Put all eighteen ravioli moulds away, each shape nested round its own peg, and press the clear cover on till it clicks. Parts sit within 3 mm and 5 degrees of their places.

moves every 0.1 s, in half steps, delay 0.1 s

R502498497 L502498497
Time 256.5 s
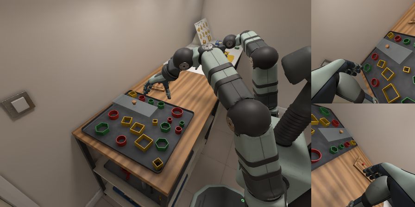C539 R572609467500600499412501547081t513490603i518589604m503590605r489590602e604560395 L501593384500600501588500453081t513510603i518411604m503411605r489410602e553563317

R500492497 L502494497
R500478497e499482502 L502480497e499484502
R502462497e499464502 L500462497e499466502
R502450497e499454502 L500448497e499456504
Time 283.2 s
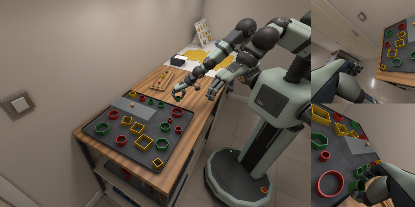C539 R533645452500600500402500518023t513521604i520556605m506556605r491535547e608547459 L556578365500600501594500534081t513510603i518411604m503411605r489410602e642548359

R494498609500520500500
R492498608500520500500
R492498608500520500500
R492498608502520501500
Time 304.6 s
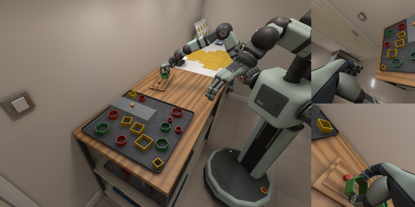C539 R517645524500600500417500556039t513512604i520564605m505564605r492536547e595560488 L556578365500600501594500534081t513510603i518411604m503411605r489410602e642548359

R519496609500522500500
R519498609502522501500
R519502606502522501500
R516506596500522500500
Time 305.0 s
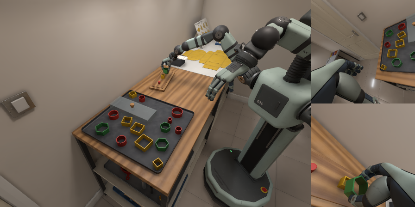C539 R521645548500600500427500568039t513512604i520564605m505564605r492536547e594566497 L556578365500600501594500534081t513510603i518411604m503411605r489410602e642548359

R515510582500518500500
R512518560502514501500t499512498
R508520539502508501500
R506514518502504501500
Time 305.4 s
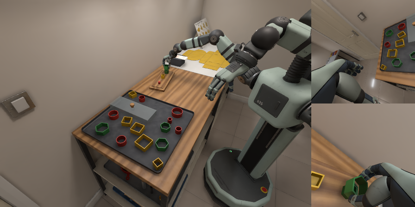C539 R523649563500600500436500577039t512512604i520564605m505564605r492536547e592573503 L556578365500600501594500534081t513510603i518411604m503411605r489410602e642548359

hold
hold
R501496498
hold
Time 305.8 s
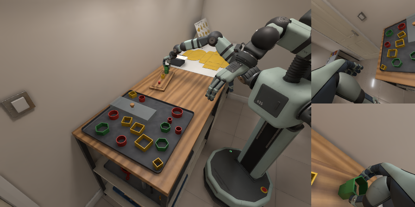C539 R523650565500600501437499577039t512512604i520564605m506564605r492536547e592574504 L556578365500600501594500534081t513510603i518411604m503411605r489410602e642548359

Rt502513499
hold
R501500498498502499500
R501502498500502497500
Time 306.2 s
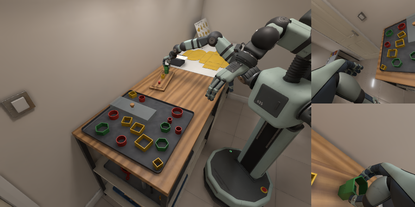C539 R523650565500600501437500577039t512512605i520564605m506564605r492536547e592574504 L556578365500600501594500534081t513510603i518411604m503411605r489410602e642548359

R501506498500502497500
R501506498
R503508500
R504508498
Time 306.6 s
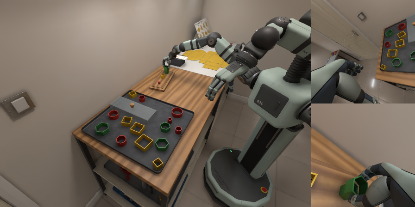C539 R523652565502600500438501578039t513512605i520564605m506564605r492536547e591576504 L556578365500600501594500534081t513510603i518411604m503411605r489410602e642548359

R504510498
R504514498
R503498500
hold
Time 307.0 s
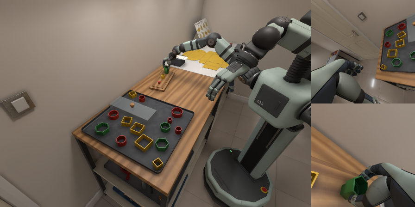C539 R523654565502600500438501578039t513512605i520564605m506564605r492536547e590576504 L556578365500600501594500534081t513510603i518411604m503411605r489410602e642548359

hold
hold
hold
hold
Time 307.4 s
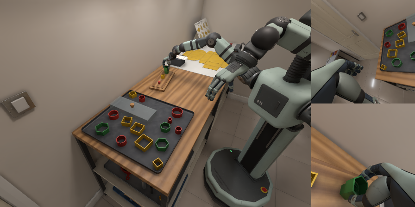C539 R523652565502600500438501578039t513512605i520564605m506564605r492536547e591576504 L556578365500600501594500534081t513510603i518411604m503411605r489410602e642548359

R503490500
R504482498
R502482497
hold
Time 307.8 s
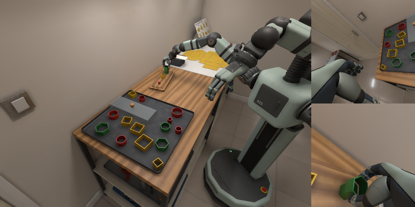C539 R523651565502600500438501578039t513512605i520564605m506564605r492536547e591575504 L556578365500600501594500534081t513510603i518411604m503411605r489410602e642548359

hold
hold
hold
R503500500t500512498
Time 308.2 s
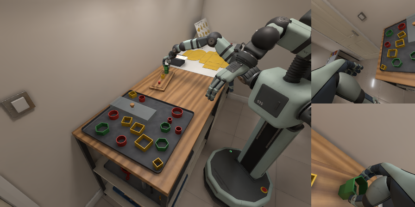C539 R523650565502600500438501578039t513512605i520564605m506564605r492536547e591575504 L556578365500600501594500534081t513510603i518411604m503411605r489410602e642548359

R504504498
R504506498
R503508500
R503508500
